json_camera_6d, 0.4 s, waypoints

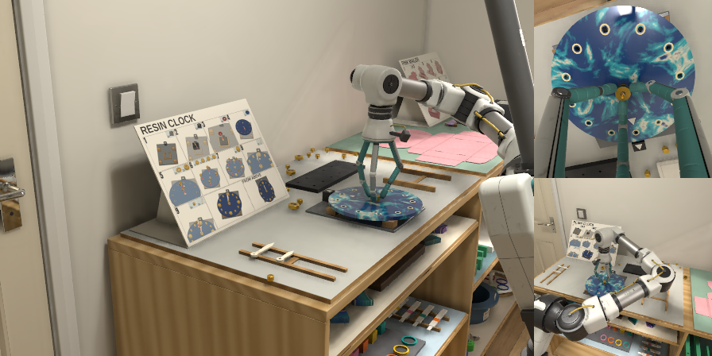R 280 43 1608, 0 95 30, -98 5 -17, 23, tips 0 -17 199, 16 9 200, -15 9 199. Base. Camera 1418, 0 -95 -30
{"arm": {"position": [0.280, 0.043, 1.608], "rotation": [0.177, 0.295, -0.939, -0.984, 0.051, -0.169], "gripper": 0.023, "thumb": [0.000, -0.017, 0.199], "index": [0.016, 0.009, 0.200], "middle": [-0.015, 0.009, 0.199]}, "base": [0.000, 0.000, 0.000]}

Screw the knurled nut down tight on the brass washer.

{"arm": {"position": [0.280, 0.043, 1.608], "rotation": [-0.545, 0.250, -0.800, -0.839, -0.166, 0.519], "gripper": 0.005, "thumb": [0.000, -0.008, 0.197], "index": [0.004, 0.002, 0.195], "middle": [-0.005, 0.002, 0.195]}, "base": [0.000, 0.000, 0.000]}
